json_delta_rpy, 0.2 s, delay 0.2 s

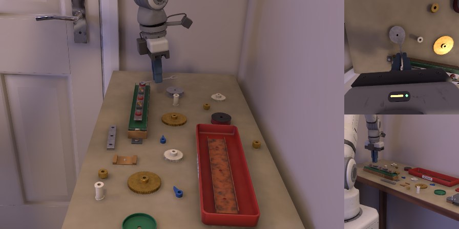R 599 226 62, 11 4 -99, 1 -100 -4, 6. Base. Camera 367 -688 444, 26 85 -47, 96 -27 5

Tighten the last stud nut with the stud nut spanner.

{"arm": {"position": {"x": -4.8, "y": -9.6, "z": 0.0}, "rotation": {"roll": 0.4, "pitch": 0.2, "yaw": -13.6}, "grip": 0.00}}
